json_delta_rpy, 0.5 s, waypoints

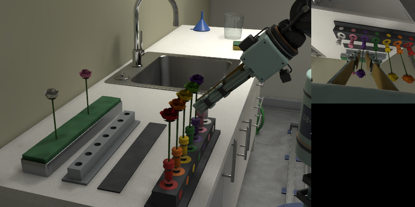R 705 189 162, 53 -46 -71, 66 75 0, 22. Base. Camera 1194 1057 562, -35 -86 -38, -93 37 0

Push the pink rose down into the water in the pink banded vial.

{"arm": {"position": {"x": -28.6, "y": 21.7, "z": 101.8}, "rotation": {"roll": -0.1, "pitch": 0.1, "yaw": -0.1}}, "base": {"forward": -0.1, "left": -0.1, "turn_left": 0.0}}
